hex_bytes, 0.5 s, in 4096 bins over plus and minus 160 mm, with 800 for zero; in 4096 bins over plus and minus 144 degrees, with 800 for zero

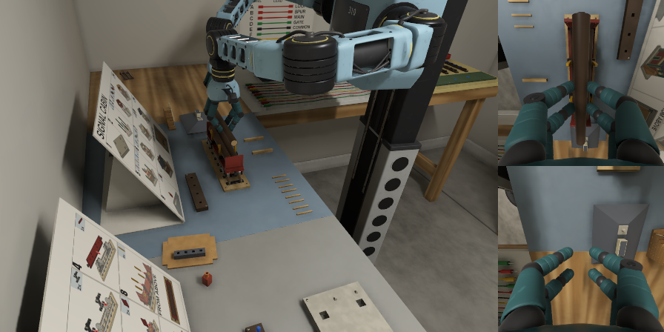R -82 487 1125, 0 100 0, -94 0 -35, 22, tips 19 -19 131, 19 19 131, -19 19 131, -19 -19 131. L -52 455 844, 1 100 0, -94 0 -33, 13, tips 19 14 130, 19 -15 131, -19 -15 131, -19 14 131. Base. Camera 588, 3 58 82, 100 -4 0

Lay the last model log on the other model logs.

800800800800800800CFC8008008008008008008008008008008008007F17E788A800800800FFF800800800800800800800800800800800800800800800
